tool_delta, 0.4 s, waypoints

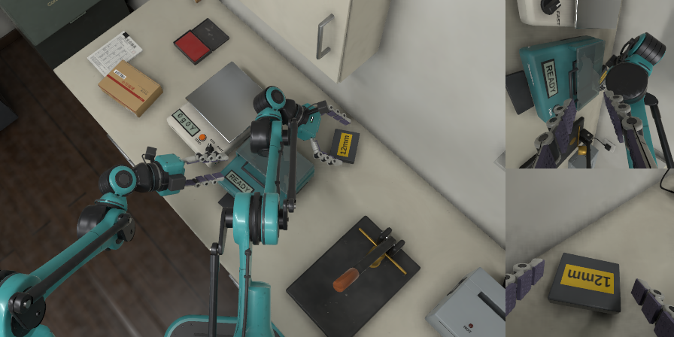R 156 1251 582, 78 59 -20, -25 0 -97, 116. L -173 1101 458, 74 57 35, 26 -72 65, 43. Camera 1281, -7 92 38, 100 8 0

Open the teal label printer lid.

R497500505500499500466 L500500500
